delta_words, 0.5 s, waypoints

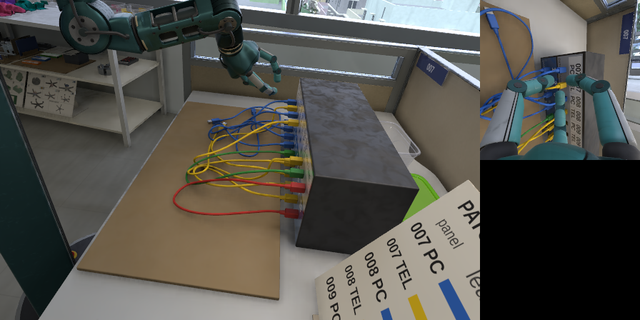R 103 280 766, 75 62 24, 62 -51 -59, 24, tips 0 -20 152, 17 10 153, -18 10 153. Base. Camera 442, 4 57 82, 100 -7 0

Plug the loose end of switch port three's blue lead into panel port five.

R left 8 down 23 away 82 tipnear 6 ccw 31 tipleft 5 close 1t500500500i500500500m500500500 B500500500
